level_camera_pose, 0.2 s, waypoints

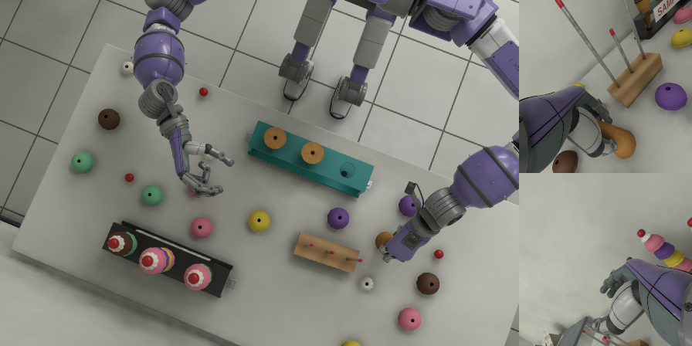R -84 1184 156, 93 0 -37, -37 0 -93, 45, tips 15 17 125, 24 76 126, 7 76 126, -10 40 66. L 330 1444 19, 0 100 1, 60 0 80, 26, tips 15 -25 125, 24 -67 125, 6 -66 126, -10 -40 66. Base. Camera 2256, 0 99 13, 100 0 0
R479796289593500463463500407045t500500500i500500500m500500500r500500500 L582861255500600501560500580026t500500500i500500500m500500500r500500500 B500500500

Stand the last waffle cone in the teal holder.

R479796289593501463463500407044 L582861255500600501560499580011t500494498i500503500m500502499r500500499
